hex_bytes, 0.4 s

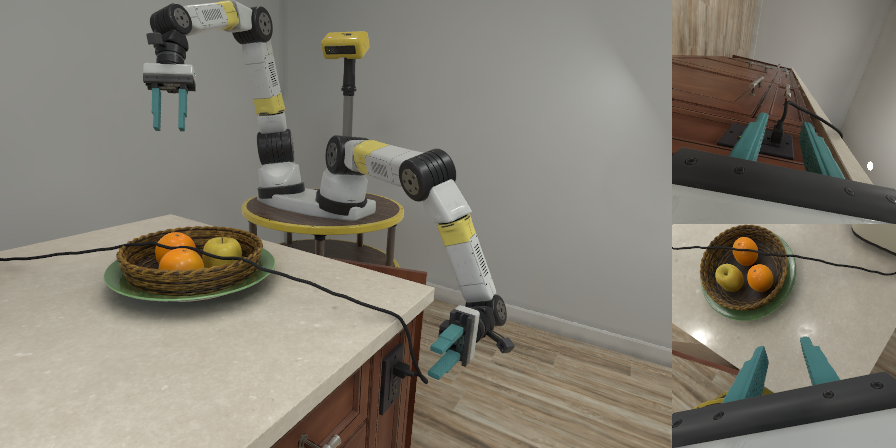R -391 65 1030, 7 91 -42, -99 0 -15, 44. L 206 465 705, -62 0 -79, 0 -100 0, 43. Camera 1258, 1 28 96, 100 -3 0

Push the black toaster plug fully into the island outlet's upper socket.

7FA7FF7F68008008009A29038236878008008009C7
